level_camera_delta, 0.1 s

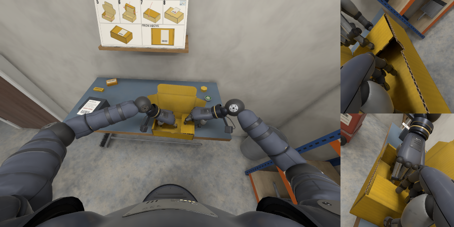R 112 520 332, -27 96 6, -94 -28 18, 30, tips 15 17 125, 15 79 126, 6 43 74, -10 40 66, -21 39 60. L -13 566 351, 2 98 17, -100 1 9, 49, tips 13 -3 124, 14 -91 126, 6 -44 73, -10 -40 65, -22 -39 59. Base. Head 0 52. Camera 1433, 0 79 62, 100 0 0

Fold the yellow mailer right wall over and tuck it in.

R497506502496500481499t500500500i500497500m500500500r500500500l500500500 L497511500499500500503t502503500i500498500m500500500r500500500l500500499 B500500500 E500500
